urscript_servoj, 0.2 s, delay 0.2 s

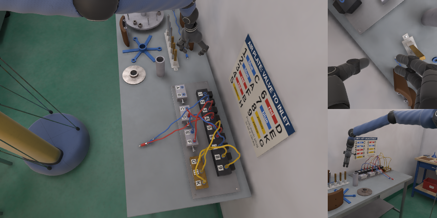R joints 35 96 -66 72 -51 8 -1, 445 -1073 170, 14 -14 -98, 29 95 -10, 60, tips 0 -42 168, 15 40 169, -15 41 169. Torso joints 901. Base. Camera -395 -1091 1041, 46 11 -88, 20 -98 -1
servoj([0.6160, 1.6706, -1.1480, 1.2515, -0.8959, 0.1392, -0.0165])
rq_move(155)
set_thumb([0.000, -0.042, 0.168])
set_index([0.015, 0.040, 0.169])
set_middle([-0.015, 0.041, 0.169])
set_torso([0.901])
set_base([0.000, 0.000, 0.0000])

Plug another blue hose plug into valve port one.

servoj([0.7231, 1.4509, -1.0329, 0.9733, -1.1447, 0.0474, 0.1292])
set_thumb([0.000, -0.042, 0.167])
set_middle([-0.015, 0.040, 0.169])
set_base([0.000, 0.000, -0.0001])
